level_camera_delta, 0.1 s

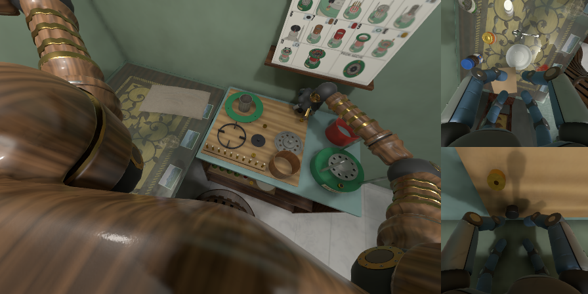R 529 732 646, 20 84 51, -45 -38 81, 62, tips 0 -41 179, 40 0 179, 0 41 179, -41 0 179. L -695 346 169, 0 100 0, 76 0 65, 50, tips 0 35 179, 35 0 178, 0 -35 178, -34 0 178. Base. Camera 1556, 0 91 42, 100 0 0

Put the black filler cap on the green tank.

R503506498500500500501t500500500i500500500m500501500r499500500 L500500500500500500501i500500500m500500500r500500500
